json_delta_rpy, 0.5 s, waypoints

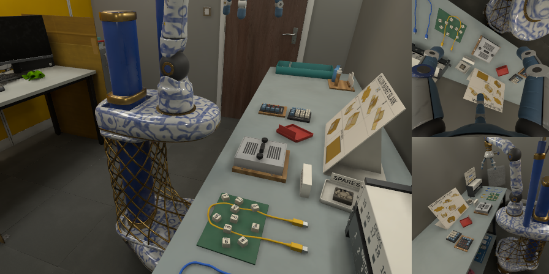R 355 -181 490, 0 0 -100, 1 100 0, 140, tips 0 -78 147, 68 39 147, -68 39 147. Base. Camera 493 -889 521, -28 83 -48, 94 33 2

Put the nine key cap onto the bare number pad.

{"arm": {"position": {"x": 14.3, "y": -34.9, "z": -3.3}, "rotation": {"roll": 0.1, "pitch": 0.1, "yaw": -2.6}, "grip": 0.74, "thumb": {"thumb_x": 0.0, "thumb_y": 15.6, "thumb_z": 0.1}, "index": {"index_x": -17.7, "index_y": -10.5, "index_z": 0.0}, "middle": {"middle_x": 17.6, "middle_y": -9.9, "middle_z": 0.0}}, "base": {"forward": -0.1, "left": -0.1, "turn_left": 0.0}}
